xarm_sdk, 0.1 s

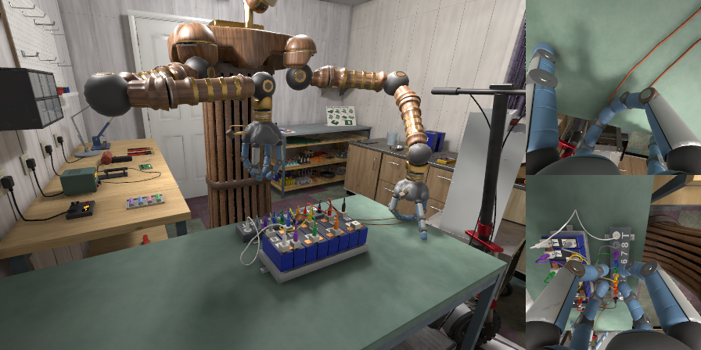R 450 -134 248, 0 0 -100, -71 71 0, 30, tips 0 -25 179, 25 0 179, 0 25 179, -25 0 179. L 615 447 10, 0 0 -100, -45 -89 0, 0, tips 0 7 162, 130 0 170, 0 -8 162, -131 -1 170. Base. Camera 1189 -501 529, -84 42 -33, 45 90 1
right.set_servo_cartesian([450.1, -134.0, 247.7, -179.9, 0.2, -134.9])
right.set_gripper_position(132)
right.move_thumb(0.0, -25.1, 179.0)
right.move_index(24.6, -0.1, 178.8)
right.move_middle(-0.1, 25.0, 179.1)
right.move_ring(-24.7, -0.3, 179.2)
left.set_servo_cartesian([615.2, 446.8, 9.5, -179.9, -0.3, -27.1])
left.set_gripper_position(0)
left.move_thumb(0.0, 7.0, 162.1)
left.move_index(130.0, -0.1, 170.3)
left.move_middle(0.2, -8.3, 162.4)
left.move_ring(-131.1, -0.6, 169.7)
base.move(0.0, 0.0, 0.0)

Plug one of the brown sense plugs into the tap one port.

right.set_servo_cartesian([449.9, -134.1, 248.0, -179.9, 0.3, -134.9])
right.set_gripper_position(131)
right.move_thumb(0.0, -25.0, 179.2)
right.move_index(24.5, -0.1, 178.8)
right.move_middle(0.2, 25.8, 179.1)
right.move_ring(-25.1, -0.5, 179.2)
left.set_servo_cartesian([616.3, 447.8, 30.2, -179.9, -0.3, -26.8])
left.move_thumb(0.0, -1.8, 155.0)
left.move_index(128.0, 0.1, 171.3)
left.move_middle(0.2, 6.5, 150.2)
left.move_ring(-129.8, -0.5, 170.7)
base.move(-0.1, 0.0, 0.0)
